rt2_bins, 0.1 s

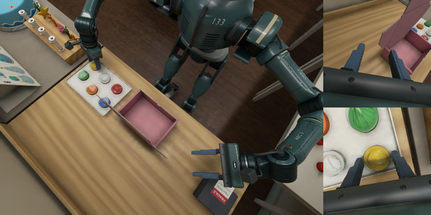R 452 -381 30, 26 -5 -97, -18 -98 0, 58. L 573 269 224, 52 -72 -46, -81 -59 -1, 50. Base. Camera 626 155 698, -27 -16 -95, -59 81 3

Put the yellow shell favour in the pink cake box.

0 128 128 128 128 128 128 131 128 128 128 128 128 128 140 128 128 128
